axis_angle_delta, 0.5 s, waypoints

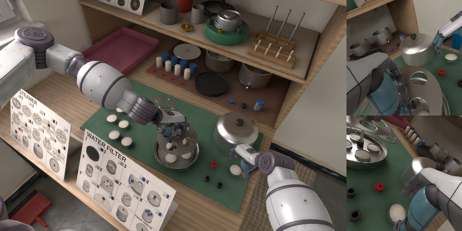R 724 -324 76, -1 0 -100, 67 74 0, 70, tips 21 13 154, 34 102 155, 9 103 154. L 646 -46 151, -2 -22 -97, -97 22 -3, 7, tips 24 -38 133, 27 -75 135, 9 -56 78. Base. Camera 201 -303 926, 53 34 -77, 58 -82 3

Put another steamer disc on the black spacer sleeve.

right position: 0.0 0.0 0.0; gripper: 7.0; thumb: 0.0 0.0 0.0; index: 0.0 0.0 0.0; middle: 0.0 0.0 0.0
left position: 0.0 0.0 -1.3; gripper: 0.0; thumb: 0.1 -1.1 -0.4; index: 0.2 1.0 -0.5; middle: 0.0 0.0 0.0
base: 0.0 0.0 0.0
